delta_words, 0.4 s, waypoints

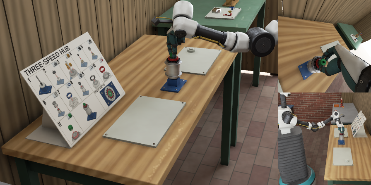R 108 583 1508, 0 100 -1, -15 1 99, 25, tips 18 27 124, 24 68 126, 6 67 124, -10 43 56, -22 42 51. Base. Camera 735, -3 45 89, 100 6 0

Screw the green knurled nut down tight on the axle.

R down 1 away 1 ccw 50 open 2t499499500i500500500m500500501r500499502l501498503 B500500500
